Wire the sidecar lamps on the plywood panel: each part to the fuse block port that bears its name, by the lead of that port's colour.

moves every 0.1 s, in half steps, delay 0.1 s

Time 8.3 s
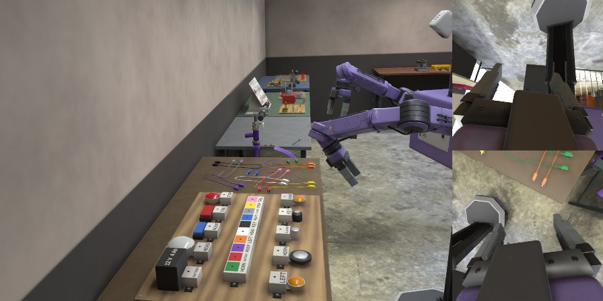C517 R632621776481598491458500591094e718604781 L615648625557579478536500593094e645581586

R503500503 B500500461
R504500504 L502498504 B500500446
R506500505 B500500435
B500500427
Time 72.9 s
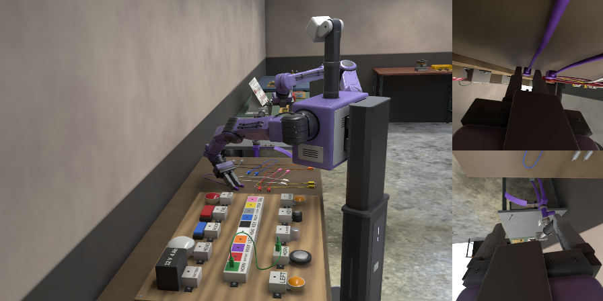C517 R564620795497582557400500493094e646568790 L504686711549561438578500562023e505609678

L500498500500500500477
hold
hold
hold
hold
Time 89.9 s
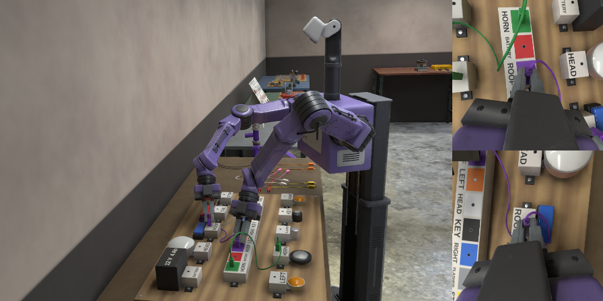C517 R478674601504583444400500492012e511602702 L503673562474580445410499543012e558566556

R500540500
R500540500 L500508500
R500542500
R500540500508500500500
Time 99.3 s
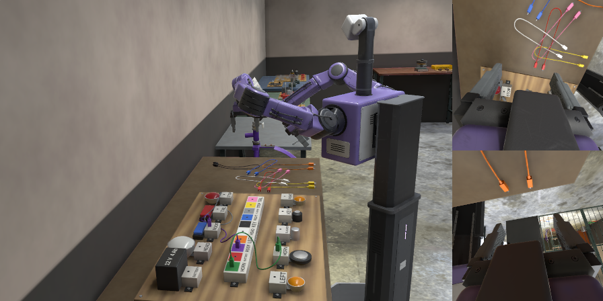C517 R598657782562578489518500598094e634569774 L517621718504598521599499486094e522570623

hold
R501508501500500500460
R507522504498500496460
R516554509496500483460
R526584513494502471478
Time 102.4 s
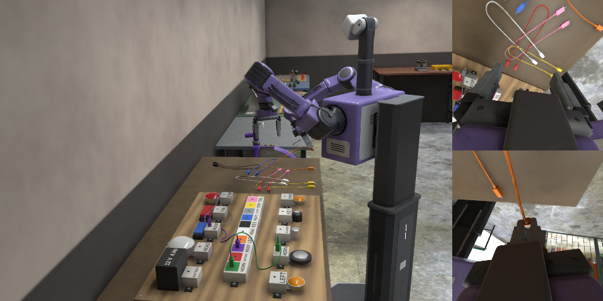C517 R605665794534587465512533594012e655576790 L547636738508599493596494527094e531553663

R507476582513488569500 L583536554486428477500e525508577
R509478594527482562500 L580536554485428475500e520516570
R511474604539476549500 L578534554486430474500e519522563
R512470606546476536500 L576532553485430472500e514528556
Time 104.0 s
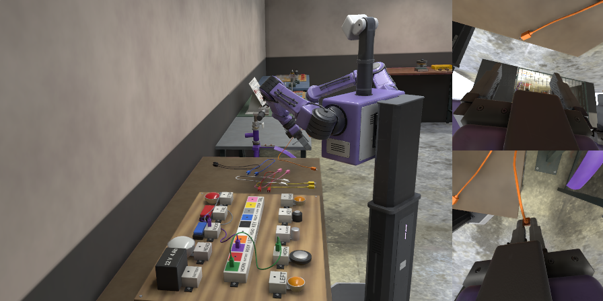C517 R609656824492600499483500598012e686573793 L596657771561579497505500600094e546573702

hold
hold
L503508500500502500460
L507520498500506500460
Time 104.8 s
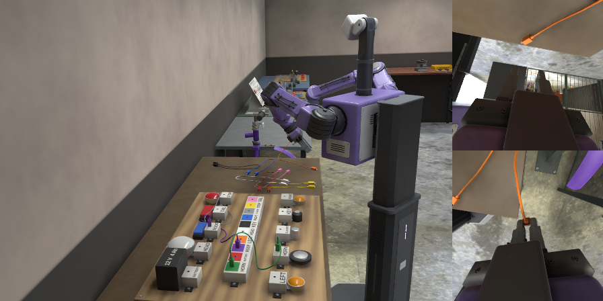C517 R609656824492600499483500598012e686573793 L599666770562577483526500596035e549583707

L524576489497560494500
L519584491497550494500
L512580492500532497500
L507566495
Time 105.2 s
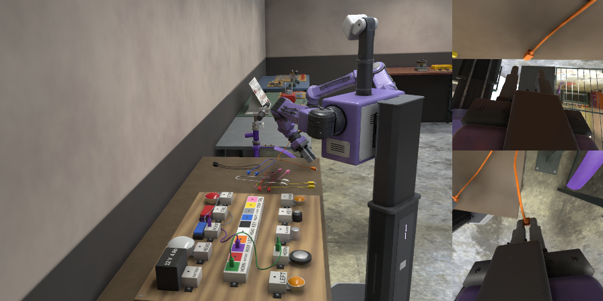C517 R609656824492600499483500598012e686573793 L603680768556574462556500583035e561602715

L501542499
L500524500
hold
hold
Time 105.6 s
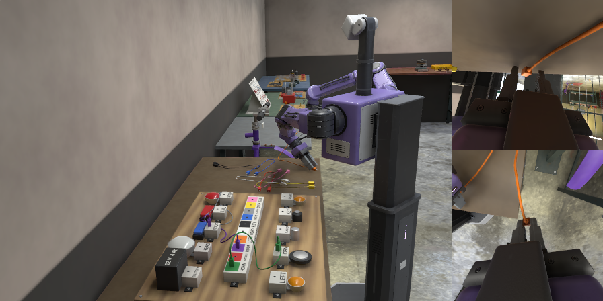C517 R609656824492600499483500598012e686573793 L603686768555574462557500582035e564607715

hold
L500500500500500500465
hold
hold
hold
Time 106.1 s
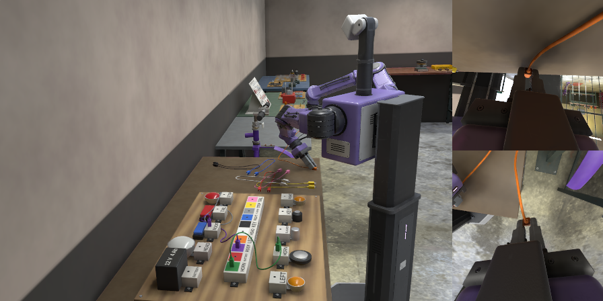C517 R609656824492600499483500598012e686573793 L603686768555574462557500582012e564607715

hold
hold
R497498497 L499482499501504501500
R493498496 L499460499504508501500
R487496491501498501500 L497418500507514501500e477436495
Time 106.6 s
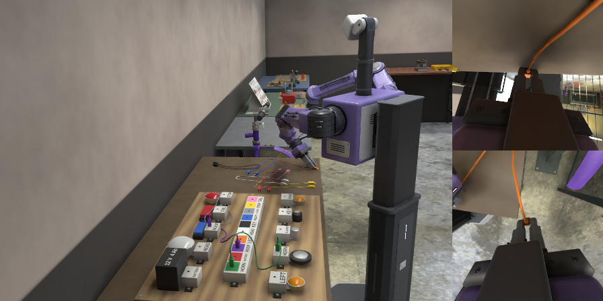C517 R608656824492600498482500598012e685573793 L603683768554575461559499581012e563604715

R480494487503494500500 L493384499514518499500e464414489
R469488480506492500500 L477360498522520490500
R456484474508492500500 L456360492533520481500
R442480469513496498500 L426384487540514471500
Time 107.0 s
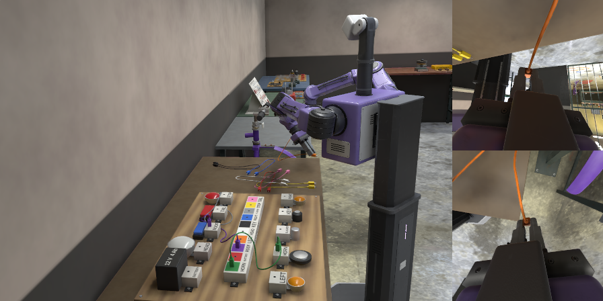C517 R604654821492600501479497598012e682571792 L600661768553578465567487573012e554587711

R432478462517500496500 L403412482545508465500
R423474460523506499500e434464481 L384442481551502462500
R419472459527514503500e431462472 L380460483555500466500e381508390
R412468458529520507500e426458465 L380470483561498474500
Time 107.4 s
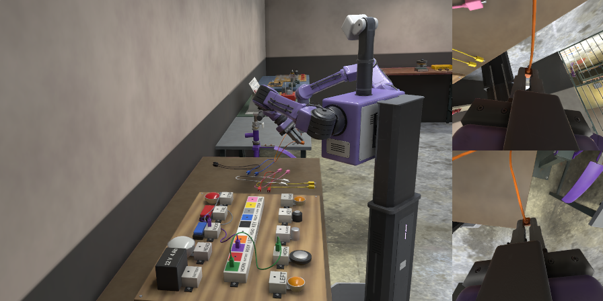C517 R590650815493599514481485597012e670565789 L581648765568572487563451561012e533581694

R407468453529526513500e420456454 L380474483564498486500
R403464449527528521500e423458451 L377474483566498495500
R400466447521532530500 L375474483567496507500
R400464447513532536500 L375474483566496514500
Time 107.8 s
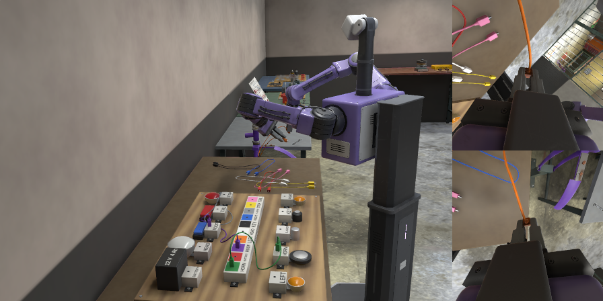C517 R573644806487594532501468595012e656557781 L559644762572567517559428537012e518585672

R400466447506534541500 L372476483565496524500
R401466448498534544500e453484460 L372476483562498532500
R404468448491534546500e459490465 L372476483559498540500
R410468451484532545500e468496473 L373476482553500548500
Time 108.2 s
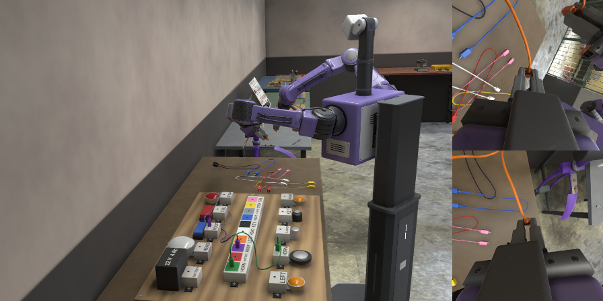C517 R555638796471588537529471591012e647554773 L536639759560566545571430509012e513587653

R417470454481528542500e471498476 L373476482549500553500
R423472457481522536500e474502481 L373476482544502559500
R427474458482518532500e474506484 L372478481537502561500
R433478461486512525500 L364476477529500564500
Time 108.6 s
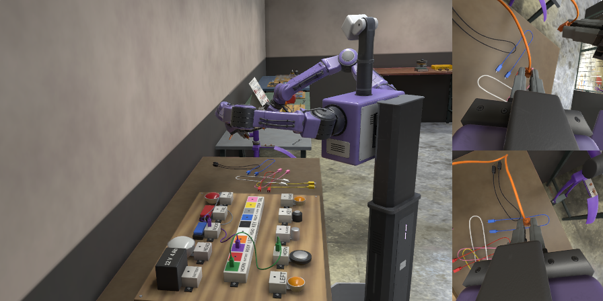C517 R541633788456584533547490587012e642554768 L513635756537567564590458492012e513588640

R440480467490506520500 L356474474521496563500
R452484473495502514500 L350472472514488556500
R464486478498500511500 L354472473508484545500e502504483
R475490486 L383478477506482529500e501504490
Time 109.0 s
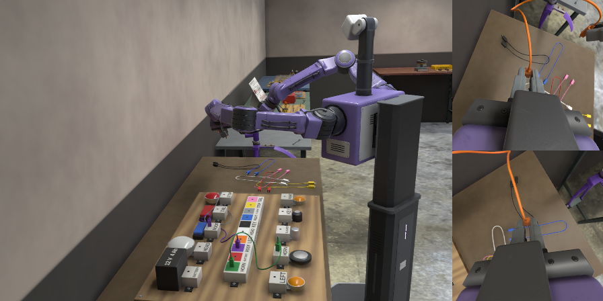C517 R531630783449580531551499586012e637555765 L487630751510568573600493493012e514588634

R484494491499498504500 L418486483502486515500
R491496498 L459492492502490507500
hold
L499498501500498500500
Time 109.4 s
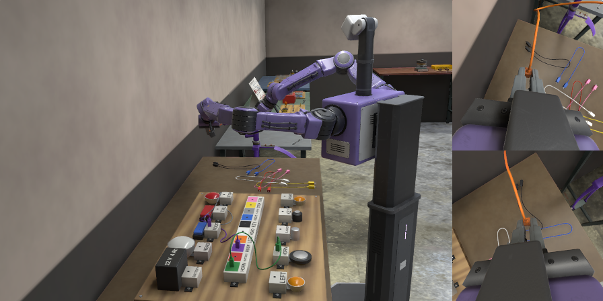C517 R529629782447579530550500587012e636556765 L476628749500567574600501500012e514588634

hold
hold
hold
B500500503
B500500509
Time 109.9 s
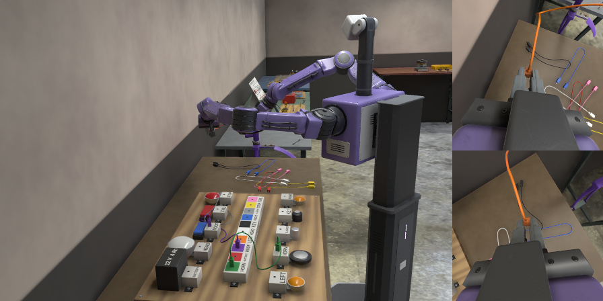C517 R529629782447579530550500587012e636556765 L476628749500567574600500500012e514588634

L501500499 B500500517
R500500497 B500500526
R498500496 L498500496 B500500534
R498500496 L498500496 B500500542
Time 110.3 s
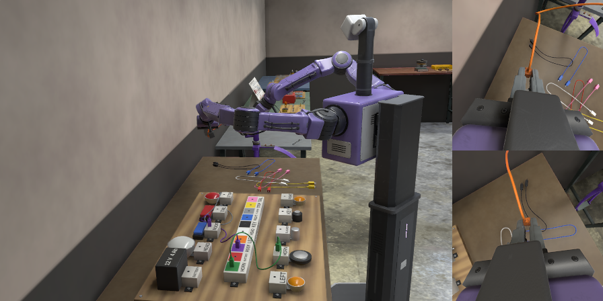C517 R523629776446579527545501589012e630556764 L472628740496568574600500506012e517588625

B500500548
L500500497 B500500555
B500500561
R500500497 B500500567
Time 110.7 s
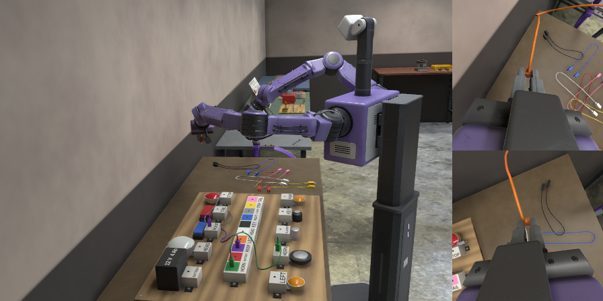C517 R510630758443580519533500595012e616556761 L464628715486568572598500519012e525588607

L500498497 B500500572
B500500577
B500500581
R501498499 L501500499 B500500584
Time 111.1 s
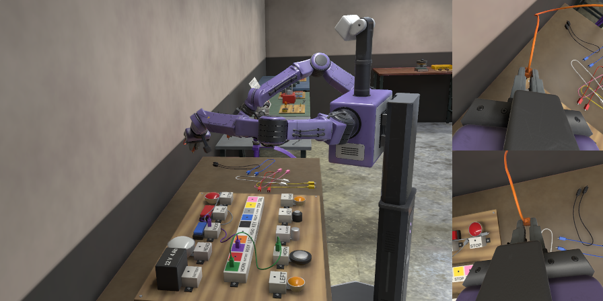C517 R495630728440580507513500599012e598556753 L459628678471567568592500539012e542588583

B500500587
L501500499 B500500589
B500500591
B500500591
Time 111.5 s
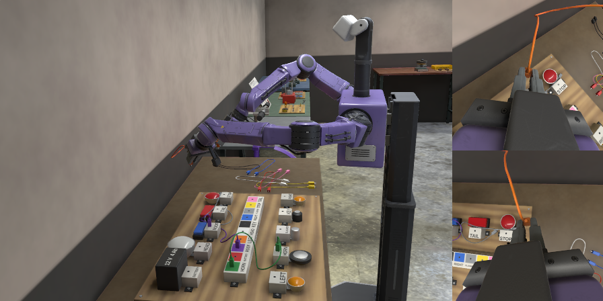C517 R486630690440580492488500599012e579556740 L463629633456567559580500560012e567588561

R500498500 B500500591
B500500589
B500500587
B500500585
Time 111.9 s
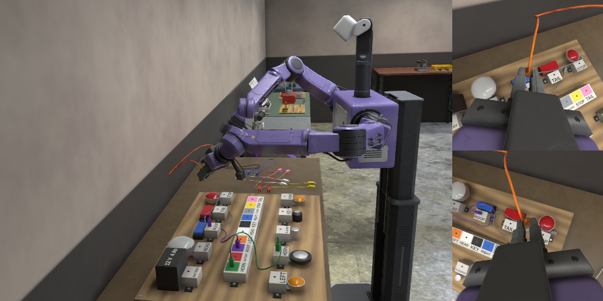C517 R486629650444580478464500593012e564556722 L479628589442567546562500578012e597588545

B500500582
B500500578
B500500573
L500498503 B500500568
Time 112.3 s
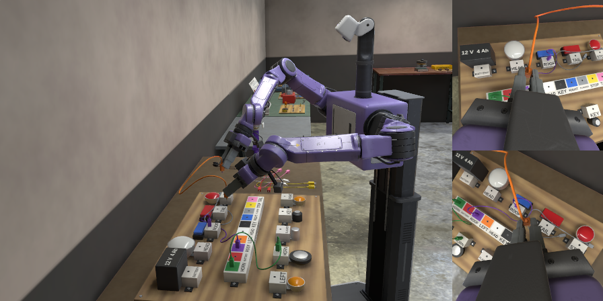C517 R495629615450580466444500583012e555556703 L502628554433567532543500590012e626588538

R500500503 B500500562
B500500556
L497500503 B500500549
B500500542
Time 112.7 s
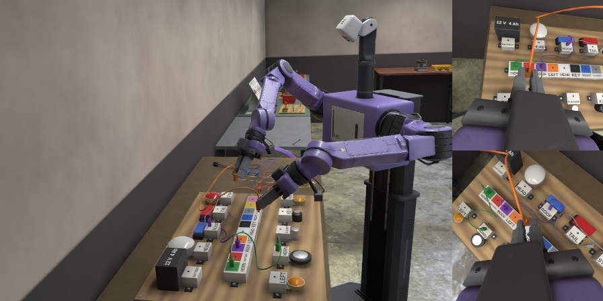C517 R507630591457580458430500572012e552556689 L524628531429567520527500596012e648588537

B500500534
R497500503 B500500527
B500500519
L497500503 B500500511
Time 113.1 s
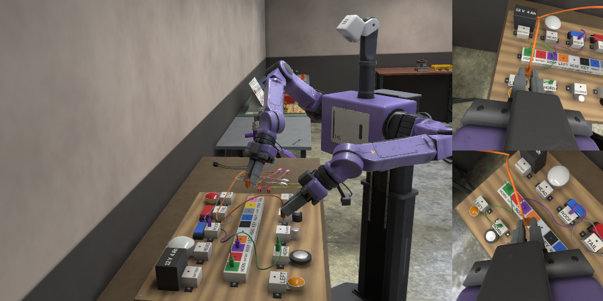C517 R515629579461579454424500565012e550556681 L537628521427567513518500598012e658588538

R499500504
hold
hold
hold
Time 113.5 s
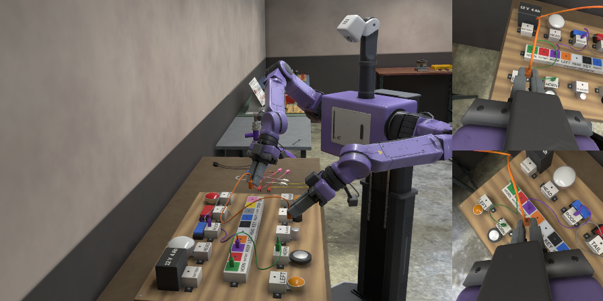C517 R516630578461579453423500564012e550555681 L539629520427567512517500599012e659588538

hold
R496510499 L496510499
R489526498 L489526498
R474564493 L471562496
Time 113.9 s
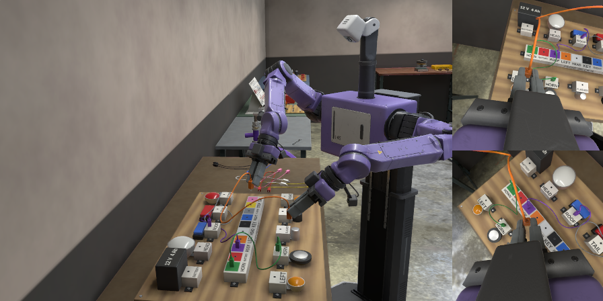C517 R515630578461579453423500564012e550556680 L539629520427567512517500599012e658589538

R460598488 L457596491501502501500
R454624485e478576459 L448624488
R455628487500502500500e480582460 L453628487
R471606493 L467604492499500501500
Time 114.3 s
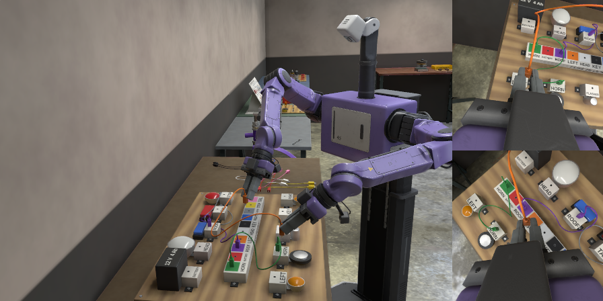C517 R509648576462580454423500564012e546568674 L531646519427567514518499598012e648595538

R486572498 L484570497
R497534500 L496534499
hold
L500502500
